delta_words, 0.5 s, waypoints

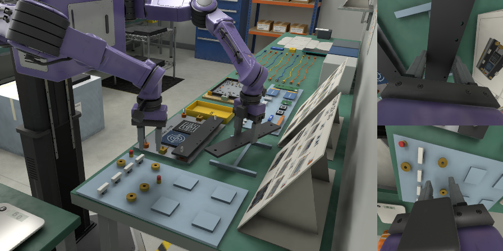R -93 493 874, 0 100 0, 100 0 -5, 38. L 212 518 1009, 1 100 0, 67 0 -74, 58. Base. Camera 597, 2 44 90, 100 -4 0

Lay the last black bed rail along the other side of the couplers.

R right 0 tipaway 0 L left 75 up 2 away 39 cw 43 close 11 B500500500
